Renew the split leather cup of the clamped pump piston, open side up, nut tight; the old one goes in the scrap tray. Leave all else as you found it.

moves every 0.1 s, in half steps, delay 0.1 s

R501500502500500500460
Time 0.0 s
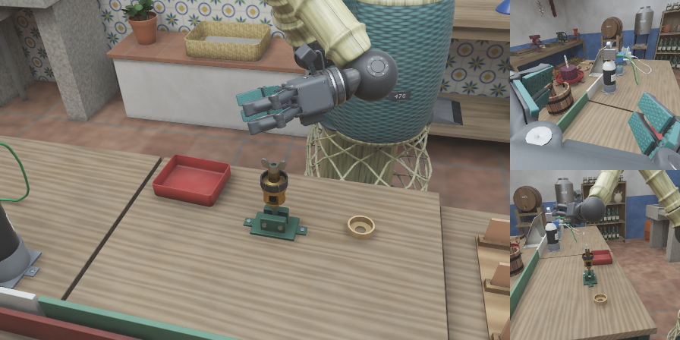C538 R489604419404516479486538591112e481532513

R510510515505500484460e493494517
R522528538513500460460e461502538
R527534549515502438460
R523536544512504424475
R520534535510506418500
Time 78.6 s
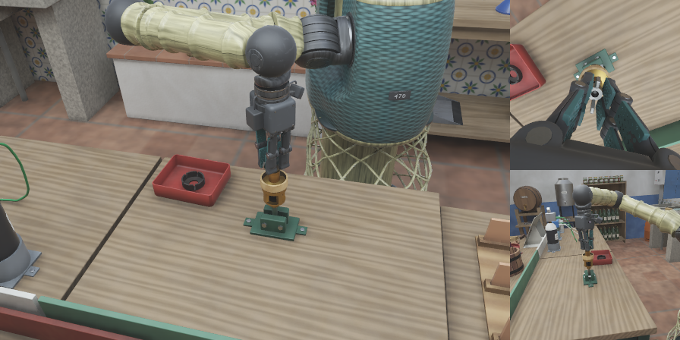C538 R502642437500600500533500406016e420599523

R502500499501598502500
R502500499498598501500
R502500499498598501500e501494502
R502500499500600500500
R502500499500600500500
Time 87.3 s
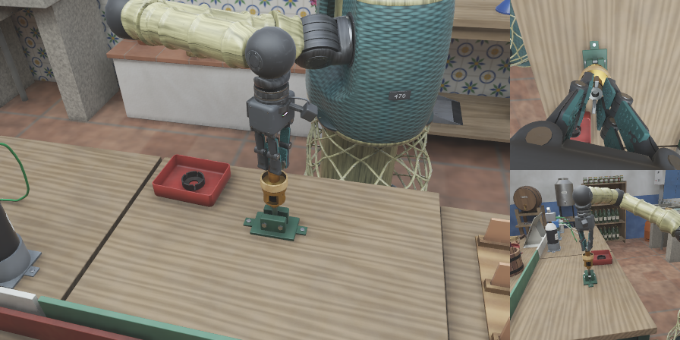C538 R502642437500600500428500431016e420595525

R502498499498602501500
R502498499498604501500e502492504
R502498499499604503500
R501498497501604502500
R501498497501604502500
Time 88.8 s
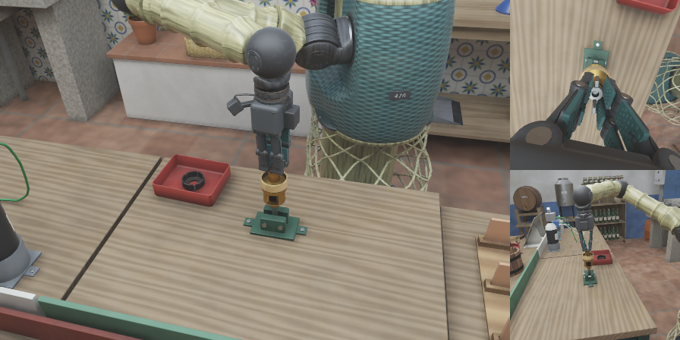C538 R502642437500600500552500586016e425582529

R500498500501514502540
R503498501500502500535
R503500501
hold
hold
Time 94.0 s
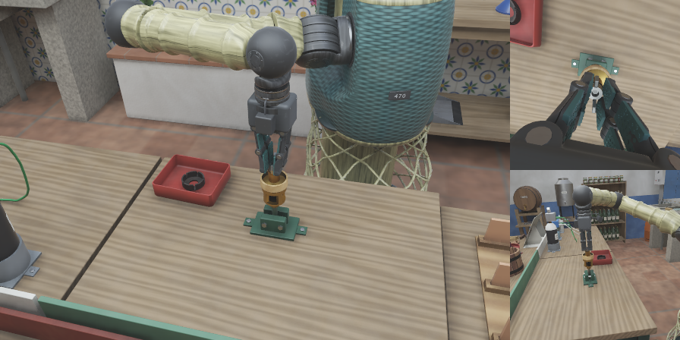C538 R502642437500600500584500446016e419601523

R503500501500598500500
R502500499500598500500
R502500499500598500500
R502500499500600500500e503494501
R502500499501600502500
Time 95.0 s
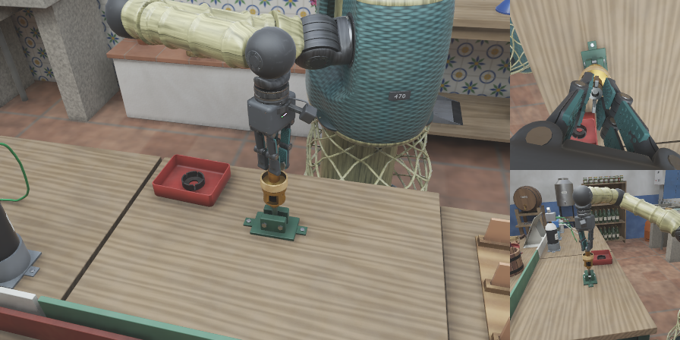C538 R502642437500600500422500438016e420596525

R502500499499602503500
R502500499499604503500
R502500499500604500500
R501500497500604500500e504490503
R502500499501604502500
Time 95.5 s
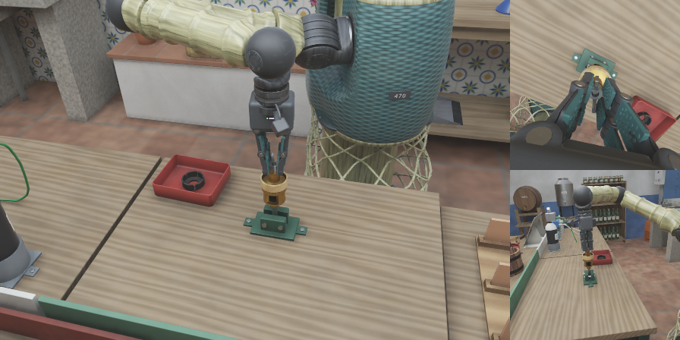C538 R502642437501600500405501532016e421592526

R502500499501604502500
R502500499499604503500
R500500500501604502500e507484501
R500500500501602502500
R500500500501604502500
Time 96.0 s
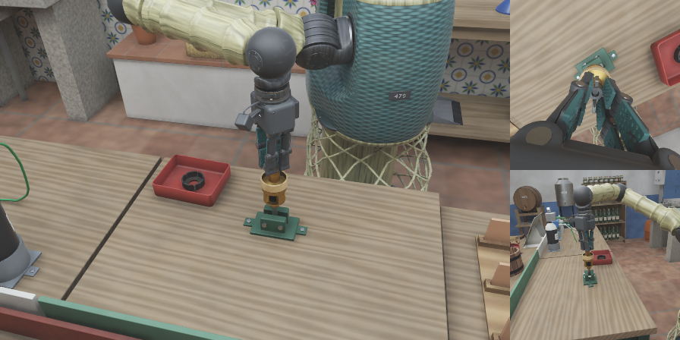C538 R502642437500600500474500597016e422587527

R500500500501604502500
R500500500501602502500e508480503
R500500500501586502500
R500500500501566502540
R500500500500538500540
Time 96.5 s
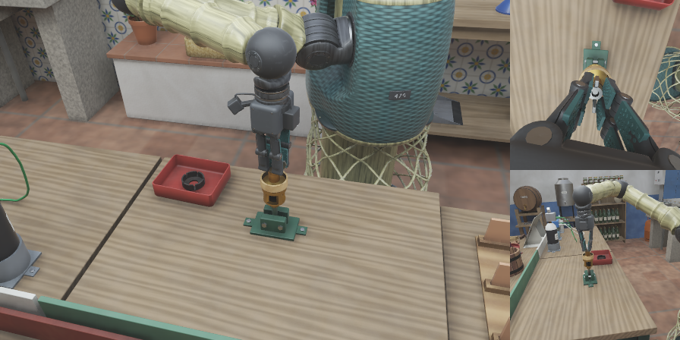C538 R502642437500600500559500581024e424582529

R500500500500514500540
R501500502501502502528
R503498501
hold
hold
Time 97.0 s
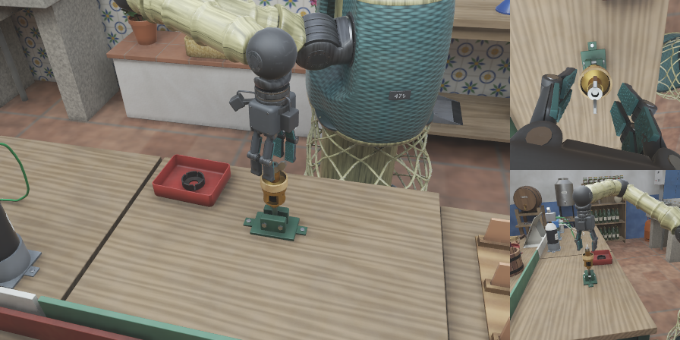C538 R502642437500600500561500579063e425581529

hold
R502500499500454500500
R502500499499410498500
R500500500499398498500e490530494
R501500502500396500500
R501500502500398500500
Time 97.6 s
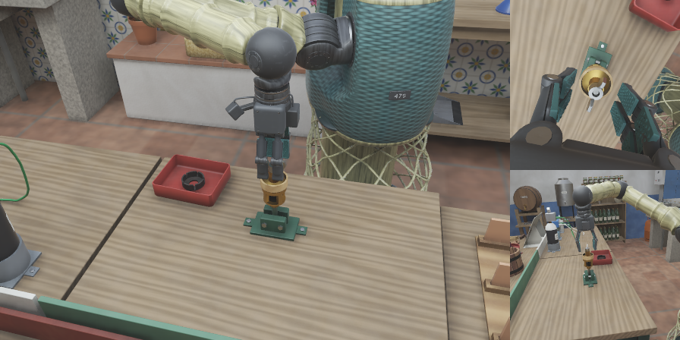C538 R502643437500600500492500600063e423586527

R503498501500398500500
R502500499500400500500
R502500499500400500500
R500500500502400499500e492522493
R501498502500400500500
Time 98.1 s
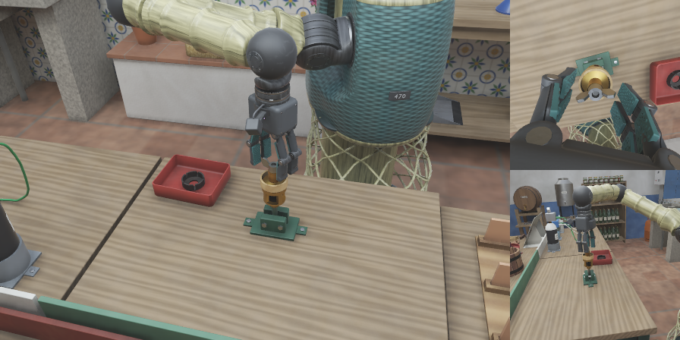C538 R502642437500600500413500550063e422591526

R501500502500402500500
R503500501500400500500
R502500499501400497500
R500500500502402499500
R500500500500416500460
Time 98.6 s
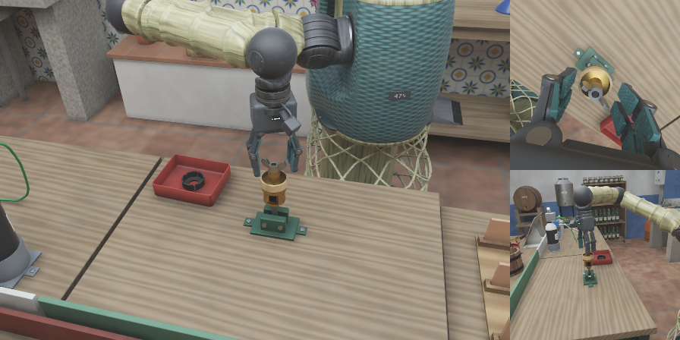C538 R502643437500600500405500467063e421594525

R503500501500440500460
R503498501500466500460
R500498500500486500460
R500500500500498500478
hold
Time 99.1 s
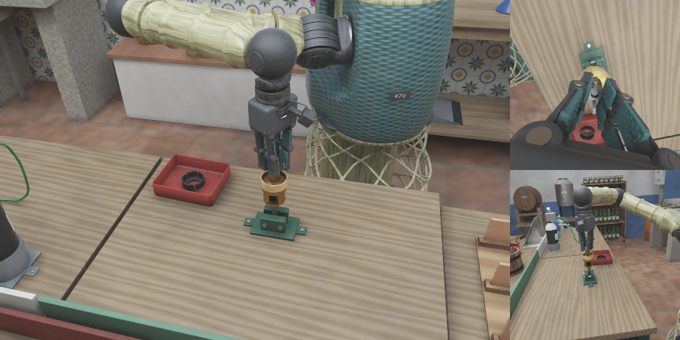C538 R502643437500600500426500433017e420595524

hold
hold
hold
R500500500500544500500e500502500
R500500500500586500500
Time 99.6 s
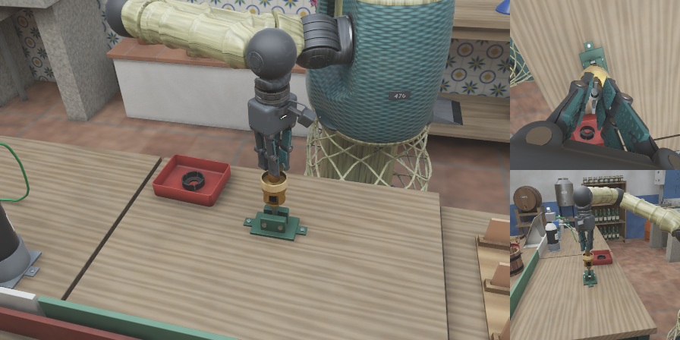C538 R502643437500600500417500444016e420595524

R501500502500582500500
R503500501500562500500
R503500501500552500500
R503500501501552502500
R503500501500554500500
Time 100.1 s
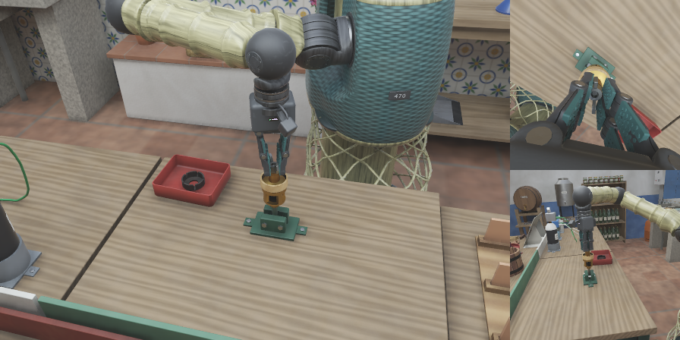C538 R502643437500600500400500502017e421593525

R502500499500554500500
R502500499500542500500
R502500499500532500500e498504501
R502500499499526498500
R502500499500494500500
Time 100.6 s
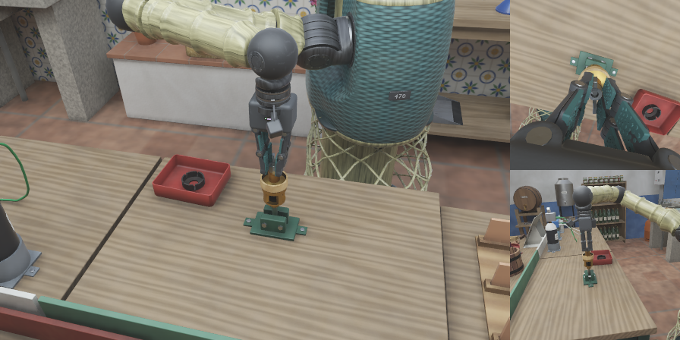C538 R502643437499600500405499531017e421592525

hold
hold
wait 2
R500500500500498500530
hold
hold
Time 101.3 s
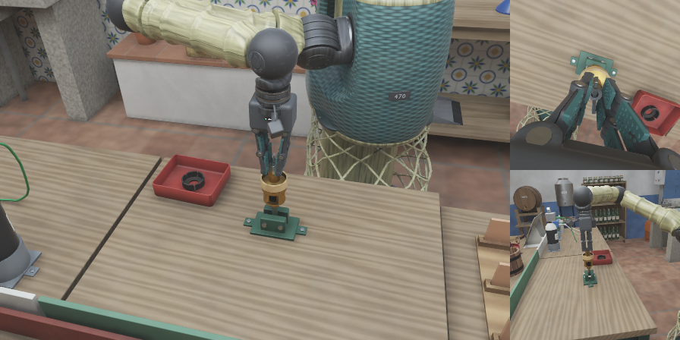C538 R502643437499600500403499526024e421592525

R503498501
R503498501
hold
R501490502
R501470502
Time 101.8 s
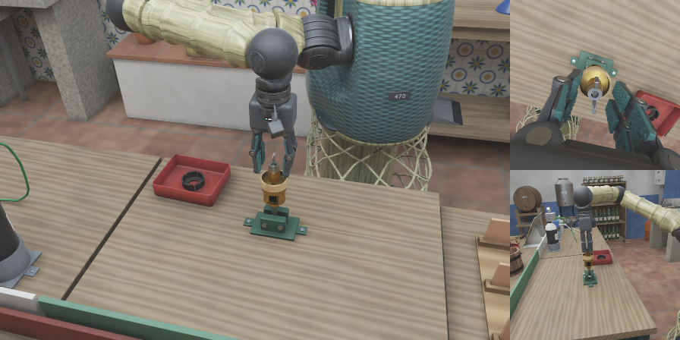C538 R502642437499600500403499526046e422592525

R503448505497500499524
R506428511492500502500
R506420520484500504500
R509422531476500506500
R510432542472500508500
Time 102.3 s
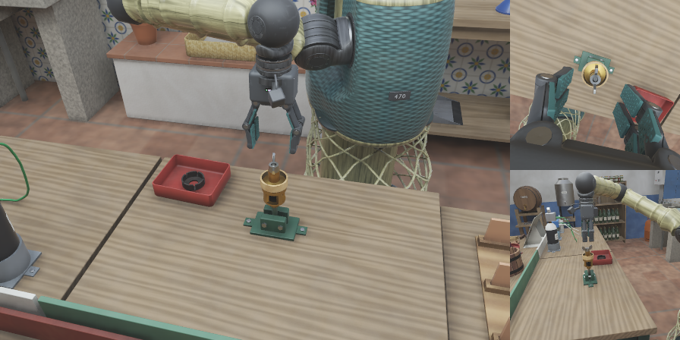C538 R503623441497599488403500526070e421588531

R513444547470500507500e481518537
R513460547471500506500e478534527
R510476542476500506500e481534521
R508486529482500505500e489524513
Re493514504
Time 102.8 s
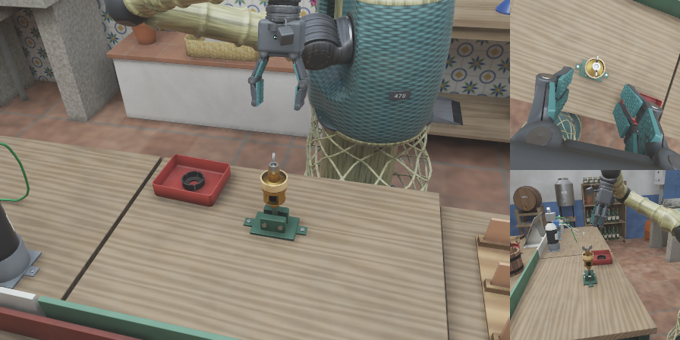C538 R505614452492593465403501526070e416595539

hold
hold
hold
R503498501500500500500
hold
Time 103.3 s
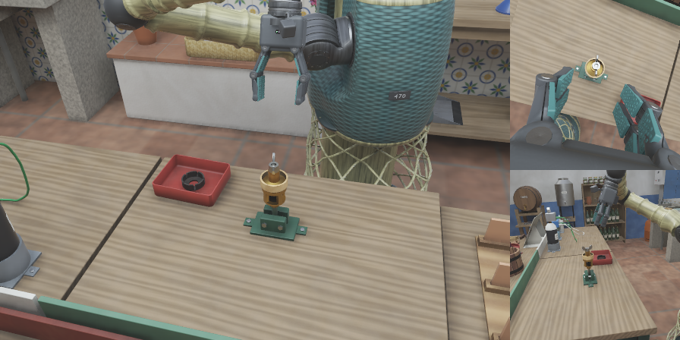C538 R506613453491593464403501526070e416595538

hold
hold
hold
hold
hold
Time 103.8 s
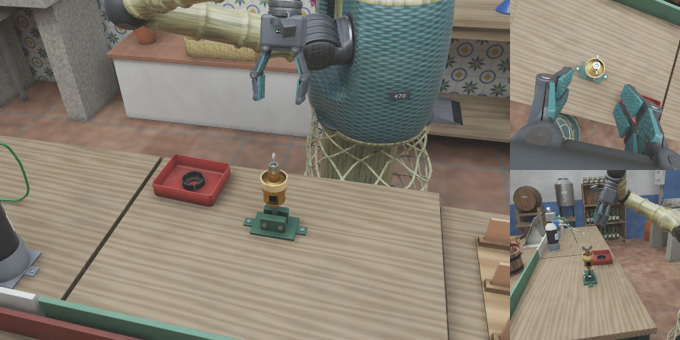C538 R506613453491593464403501526070e416595538

hold
hold
hold
hold
hold
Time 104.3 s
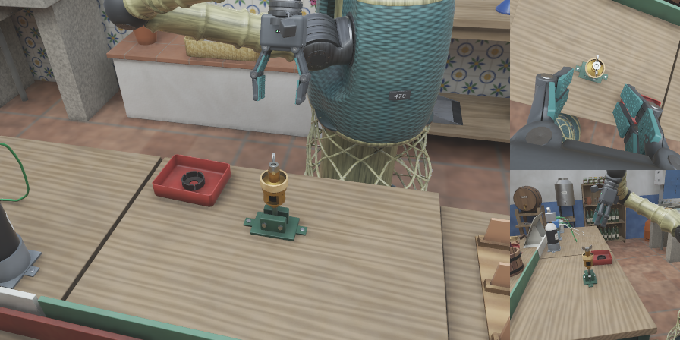C538 R506613453491593464403501526070e416595538

done
